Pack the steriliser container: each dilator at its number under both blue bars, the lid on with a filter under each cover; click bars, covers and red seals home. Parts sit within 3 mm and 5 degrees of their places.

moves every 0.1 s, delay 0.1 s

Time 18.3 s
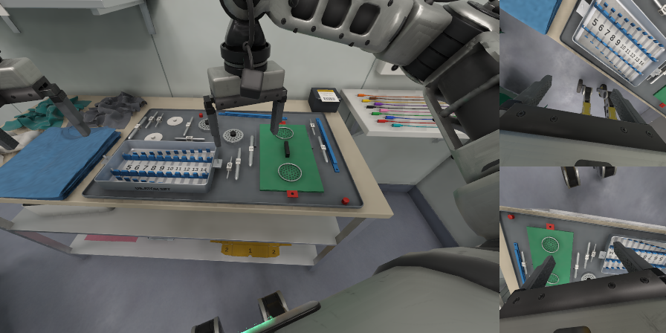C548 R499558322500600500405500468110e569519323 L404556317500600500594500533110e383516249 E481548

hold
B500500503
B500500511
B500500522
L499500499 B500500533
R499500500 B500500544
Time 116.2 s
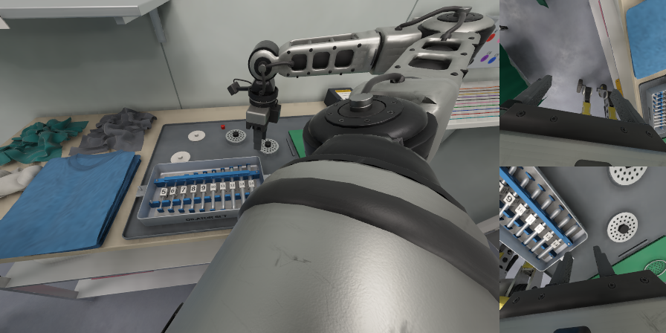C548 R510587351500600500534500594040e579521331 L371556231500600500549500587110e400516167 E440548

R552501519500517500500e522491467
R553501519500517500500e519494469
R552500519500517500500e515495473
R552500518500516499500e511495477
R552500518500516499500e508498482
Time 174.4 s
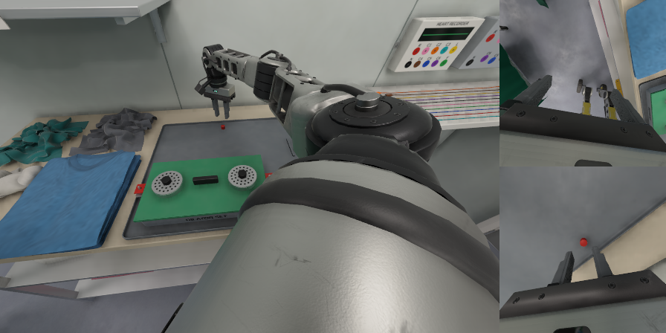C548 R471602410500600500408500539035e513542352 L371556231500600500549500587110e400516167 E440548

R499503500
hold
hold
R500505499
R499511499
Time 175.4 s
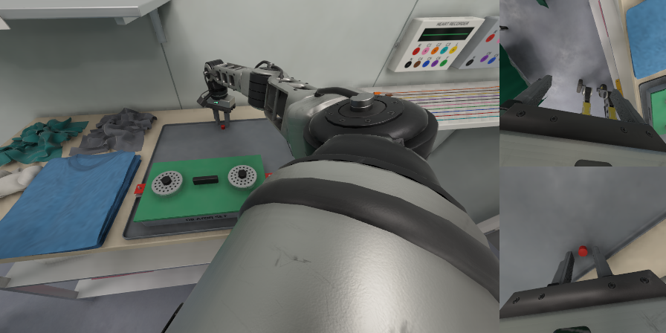C548 R471613410500600500408500539035e510547351 L371556231500600500549500587110e400516167 E440548

hold
R500500500
R501499500500500500465
hold
R500500500
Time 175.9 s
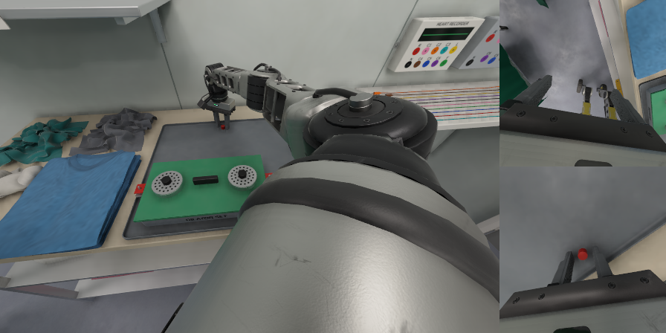C548 R470615410500600500408500539030e509547351 L371556231500600500549500587110e400516167 E440548

hold
R499499500
R499494500
R500486500
R501471500
R500459499
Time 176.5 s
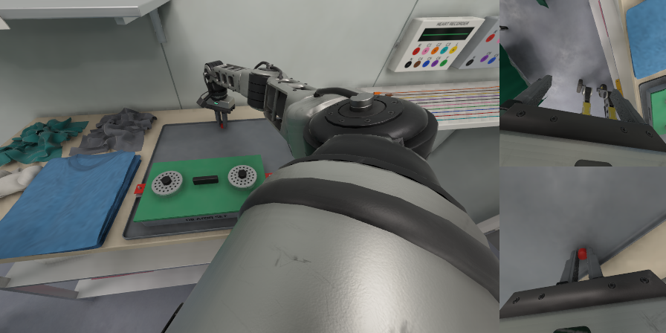C548 R470613410500600500408500539016e511546351 L371556231500600500549500587110e400516167 E440548

R496454492
R490456483
R483471469
R476488457
R474499451
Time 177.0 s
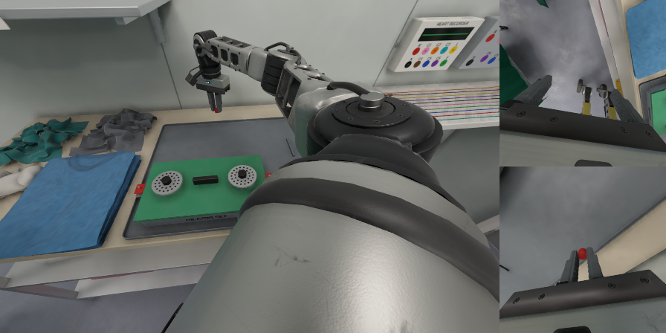C548 R466591403500600501408500539016e519539354 L371556231500600500549500587110e400516167 E440548

R473501451e503502500
R473501451e497501500
R472501450e493503499
R472501450e487502499
R472500451e484503498
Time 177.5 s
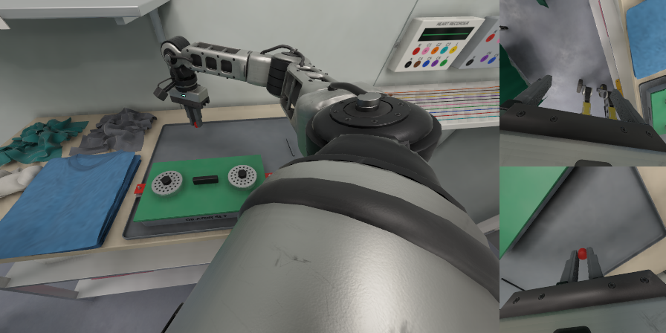C548 R452590377500600500408500539016e521540354 L371556231500600500549500587110e400516167 E440548

R473500451
R473500451
R473501451
R473500451
R473500451
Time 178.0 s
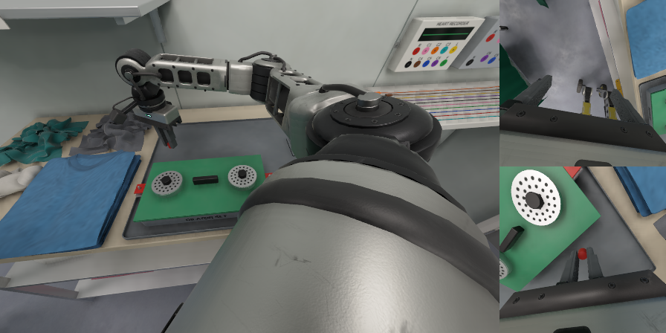C548 R438591350500600500408500539016e510542352 L371556231500600500549500587110e400516167 E440548

R474500452
R476504456
R479509463
R487513477
R495513491
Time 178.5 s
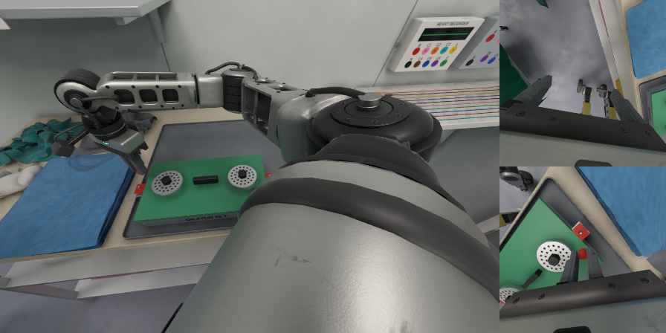C548 R425592326500600500408500539016e494545346 L371556231500600500549500587110e400516167 E440548

R499509498
hold
hold
hold
R499502498
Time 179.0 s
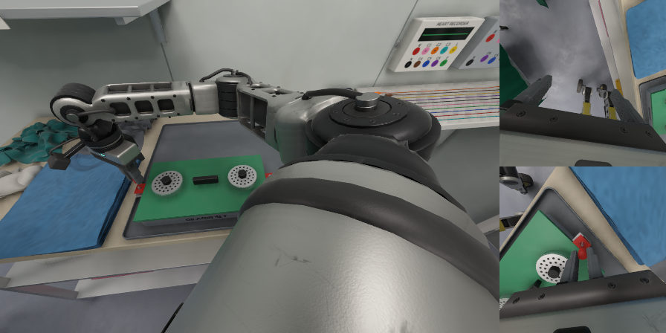C548 R423596323500600500408500539016e492547344 L371556231500600500549500587110e400516167 E440548

R498504495
R498506495
R499506498
R500507499
R500508499
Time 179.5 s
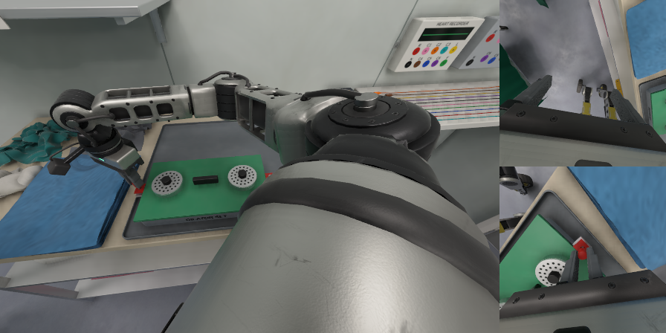C548 R423599322500600500408500539016e491548344 L371556231500600500549500587110e400516167 E440548

R500508500
R500508500
hold
hold
R500502500
hold
R500500500
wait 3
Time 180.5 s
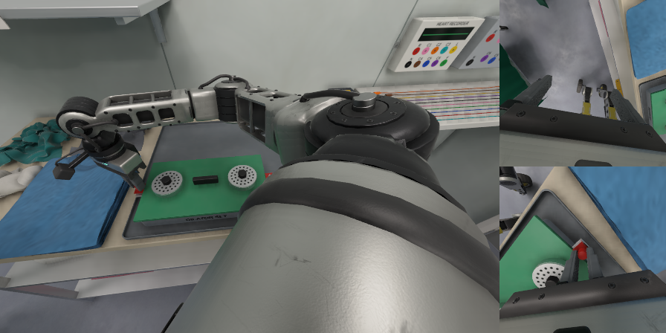C548 R423601322500600500408500539016e492550343 L371556231500600500549500587110e400516167 E440548

R500500500500500500510
R500500500500500500505
hold
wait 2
R500498500
R500495500
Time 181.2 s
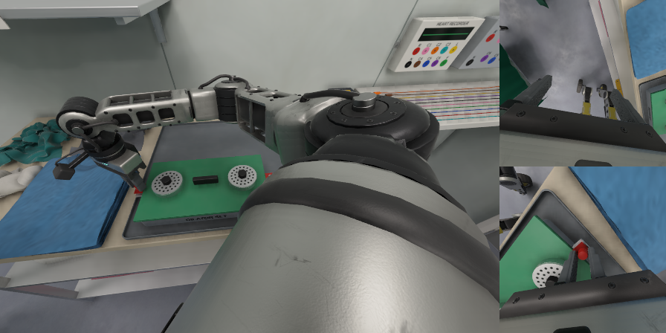C548 R423602321500600500408500539021e492550343 L371556231500600500549500587110e400516167 E440548

R499492500
R499492500
R500495500
hold
hold
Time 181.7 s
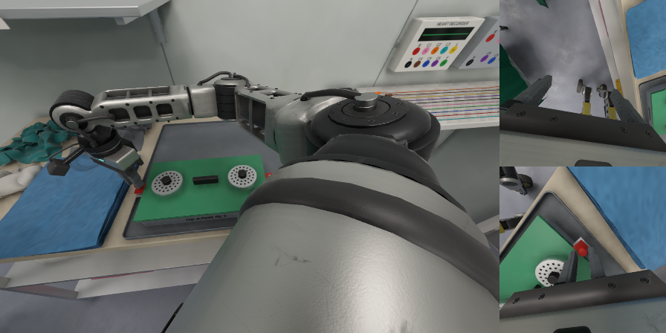C548 R423598322500600500408500539021e491548343 L371556231500600500549500587110e400516167 E440548

R500500500500500500479
hold
hold
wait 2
R500503500
R500506500
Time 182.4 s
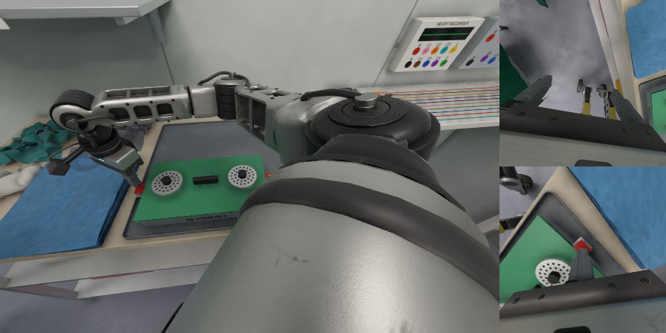C548 R423598322500600500408500539000e491548344 L371556231500600500549500587110e400516167 E440548

R500508499
R500511499
R500514500
R500516500
R500517500
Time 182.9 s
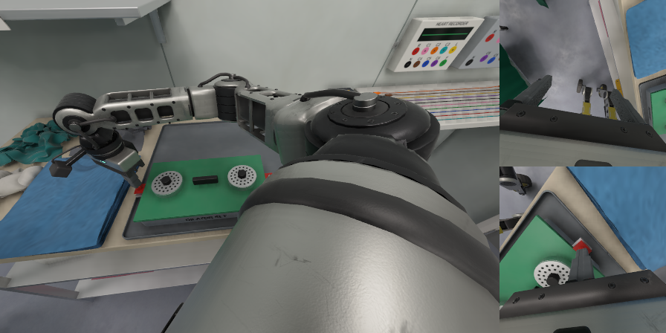C548 R422600322499600500408499539000e491549344 L371556231500600500549500587110e399516167 E440548

hold
hold
R500511500
R501505499
R500500499
R500492499
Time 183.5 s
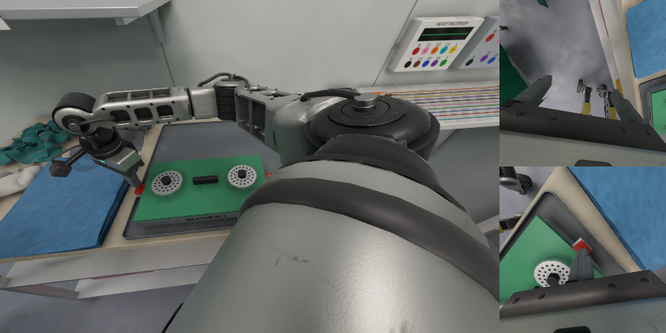C548 R422599322500600500408500539000e491549343 L371556231500600500549500587110e400516167 E440548

R501478499
R503465499500500500540
R509458495500499500540
R517457491500499500540e508479508
R526462487500496500540e513475510
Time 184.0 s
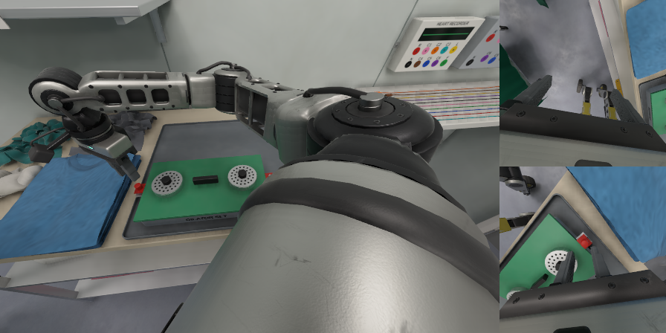C548 R424586320500600500408500539040e491543345 L371556231500600500549500587110e400516167 E440548

R533468483500493500540e518473511
R539476480500493499530e520478510
R541482479500493499500e522481510
R539486480499493499500e521483507
R534487482499494499500e518488506
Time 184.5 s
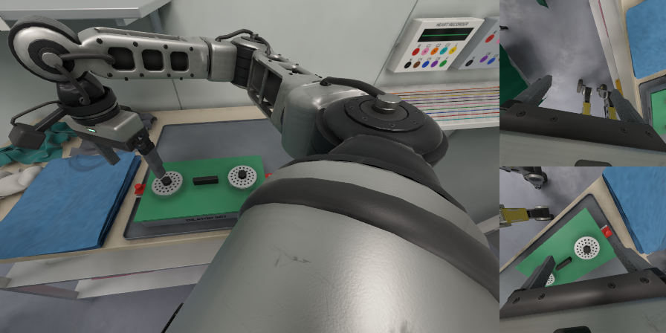C548 R442571311499600501404499529110e501531350 L371557231500600500549500587110e400516167 E440548

R524491487
R514495492500498499500
R506498497
R502500499
hold
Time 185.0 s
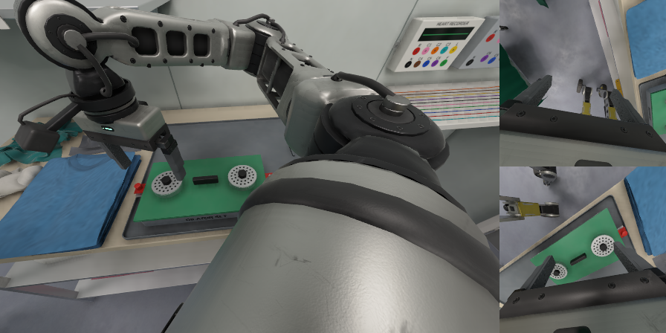C548 R454566306500600501403500523110e506527352 L371556231500600500549500587110e400516167 E440548

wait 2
R500500500 B500500499
B498500491
B495500477
L501500501 B491500461
R501500501 B487501448
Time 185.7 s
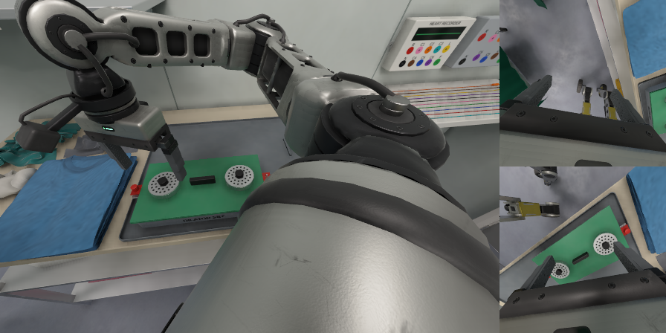C548 R454566306501600500403501523110e507527352 L371556231500600500549500587110e400516167 E440548

R501500501 B485501438
L500499501 B484501431
R501500500 B484501430
L500500501 B484501433
B486501441
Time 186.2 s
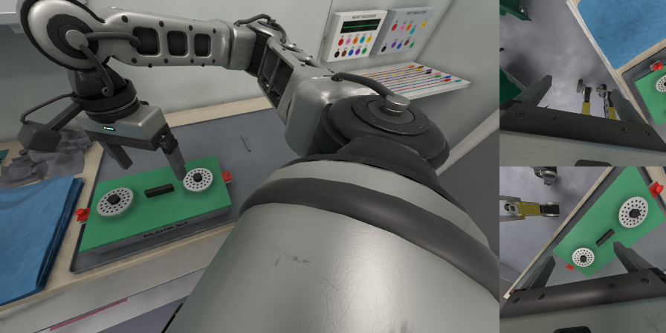C548 R454566306501600500403500523110e507527352 L371556232500600500549500587110e400516167 E440548

B489500452
B493500467
L499501499 B496500483
R498500499500500500500 L500500498
L500500498
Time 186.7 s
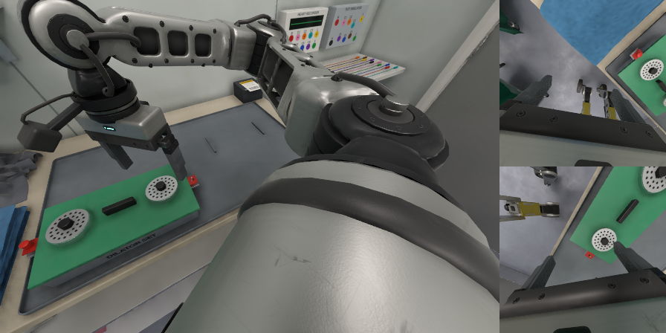C548 R454566306500600500403500523110e507527352 L371556232500600500549500587110e400516167 E440548

hold
hold
hold
hold
R500501500 L500501500
R500506500e500506500 L500506500e500506500
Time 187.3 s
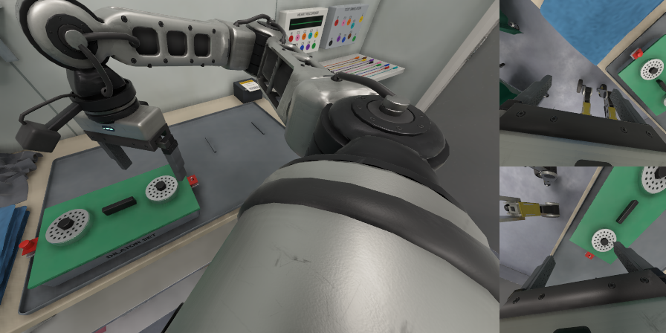C548 R454566306500600500403500523110e506527352 L371556231500600500549500587110e400516167 E440548

R500514500e500514500 L500514500e500514500
R500520500e500520500 L500521500e500520500
R500521500e500521500 L500521500e500521500
R500517500e500518500 L500516500e500518500
R500509500e500510500 L500508500e500509501
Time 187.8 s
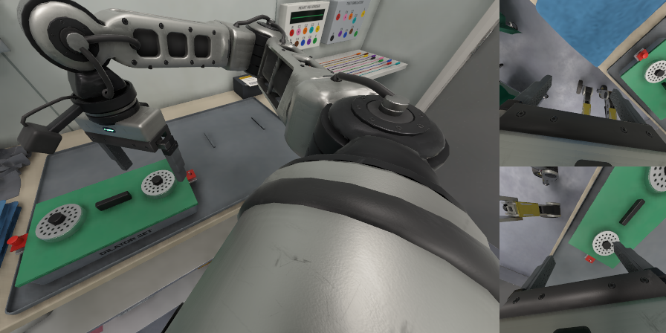C548 R454567306500600500403500523110e507528352 L371557231500600500549500587110e400516167 E440548

R500502500 Le500503500
L500500500
hold
hold
E501500
